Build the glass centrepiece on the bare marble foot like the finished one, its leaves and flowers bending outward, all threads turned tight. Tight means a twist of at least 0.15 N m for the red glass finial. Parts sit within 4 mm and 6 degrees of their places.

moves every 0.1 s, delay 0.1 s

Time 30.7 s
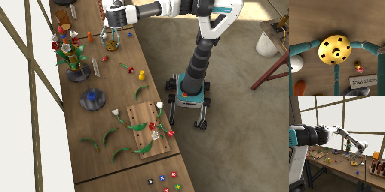C560 R449813534498595469493469405082t500445699i538522700m463521699e475701478

Ri495498500m504497500
Ri495498500m504497500
Ri496497500m504498500
Ri496497500m505498500
Ri496497500m505498500
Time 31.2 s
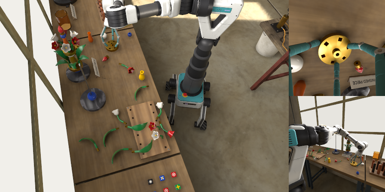C560 R449813534498595469493469405072t500445699i532518700m469517700e475701478

Ri495497500m504498500
Ri495497500m504497500
Ri495497500m504497500
Ri495497500m504497500
Ri495498500m504498500
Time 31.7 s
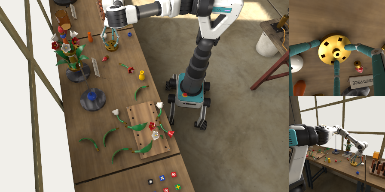C560 R449813534498595469493469405062t500445699i525514700m475514700e475701478

Ri495498500m504498500
Ri495497500m504498500
Ri496497500m504498500
Ri496497500m504498500
Ri495497500m504498500
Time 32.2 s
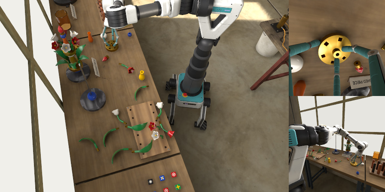C560 R449813534498595469493469405052t500445699i518510700m481511699e475701478

Ri495497500m504498500
Ri495497500m504497500
Ri500500499m504497500
Rt500501500i497499499m501499499
Rt500508500i490494496m509495497
R501499501t500515499i482490493m516491493
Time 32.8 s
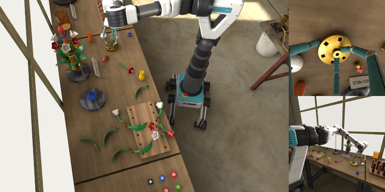C560 R449813534498595469493469405045t500445699i514508700m487508700e475701478

Rt500519498i477487490m521488491
hold
hold
Rt500516499
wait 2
R502484499
R502468497e506497488
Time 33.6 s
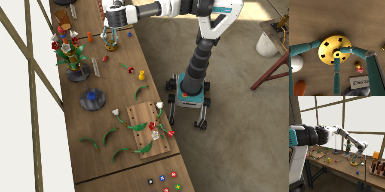C560 R449813534498595470493469405041t500448699i512507699m488507699e475701478

R503448489
R504435480
R505428469
R505426463
R504428458
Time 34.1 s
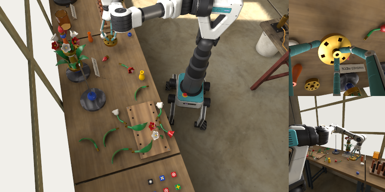C560 R450791527498595470493470405041t500447699i512507699m488507699e482696467

R502429455
R501431452e538465470
R500433449i478489491e541459474
R498435447e545449480
R497437446e544457483
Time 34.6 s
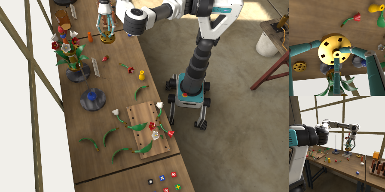C560 R450762506498595470493470405041t500447699i512507699m488507699e499683451

R495439444e545455489
R494441443e542464491
R492443441e537473492
R490446439e533472498
R487449436e527477500
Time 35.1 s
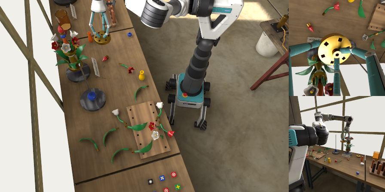C560 R448740484498595470493470405041t500447699i511508699m488507699e519666444

R485451434i480487491m521489491e519483501
R483455434e513484505
R481460432e506487507
R478465430e497493507
R476471430e487503504
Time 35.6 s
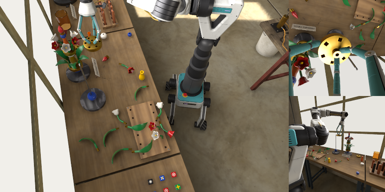C560 R440719452498595470493470405041t500447699i512507699m488507699e529658444

R475480433499500501500e479510503
R475490439e475514503
R481500454
R486507470
R493507485
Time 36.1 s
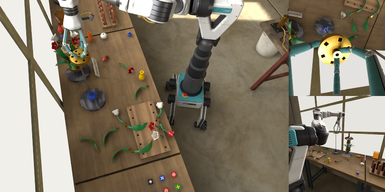C560 R430714428498596471493471405041t500447699i512507699m488507699e524661445

hold
hold
hold
hold
hold
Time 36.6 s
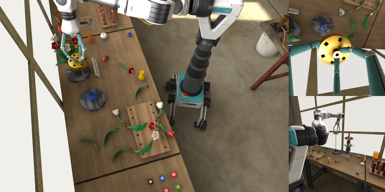C560 R427716423498595470494469405041t500447699i512507699m488507699e522663444

R502497502
R503497503
hold
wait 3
R501499501501500500500
R500501500
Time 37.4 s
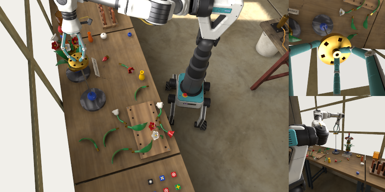C560 R428716424498595470494469405041t500447699i512507699m488507699e523662444

R500504500
R501506500
R502506501t499517499m522490491
R503505501
R503503501
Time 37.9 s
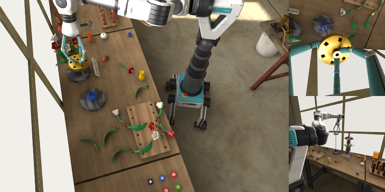C560 R427720423498595470493470405041t500447699i512507699m488507699e522664444

hold
R502498502
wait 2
R502507502
R502519501
R502534501499500500500
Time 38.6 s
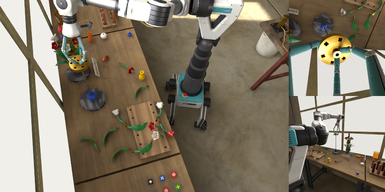C560 R427721423498595470494470405041t500447699i512507699m488507699e522665443

R501544502498500501500
R502551502
R502555502498500501500
R502557502
R502557502
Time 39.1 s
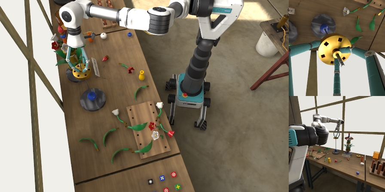C560 R427740423497595469494468405041t500447699i512507699m488507699e523672438

R502557502
R502557502
R502557502
R502557502
R502556502
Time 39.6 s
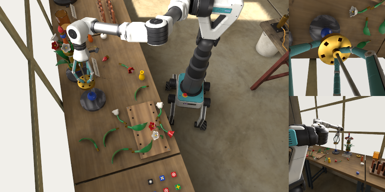C560 R427766423497595468494468405041t500447699i512507699m488507699e522684434

R502553502
R502546502
R502537501
R502526501
R502516501
